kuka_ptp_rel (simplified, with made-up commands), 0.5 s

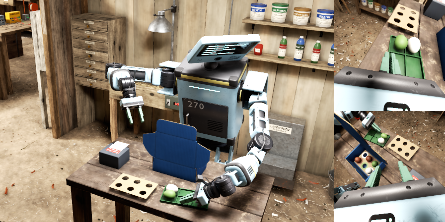R joints 112 82 -89 131 -84 50 0, 425 -249 252, 46 54 -70, 77 -64 0, 48. L joints 77 22 -65 45 -61 59 -82, 639 100 33, 14 -82 -55, -98 -17 0, 5. Torso joints 480. Base. Camera 1866 527 1032, -84 -36 -40, -41 91 4

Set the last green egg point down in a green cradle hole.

L: PTP_REL {A1 1.19, A2 2.89, A3 -1.38, A4 9.05, A5 -1.74, A6 -2.63, A7 7.53}
L: GRIP(51.2)
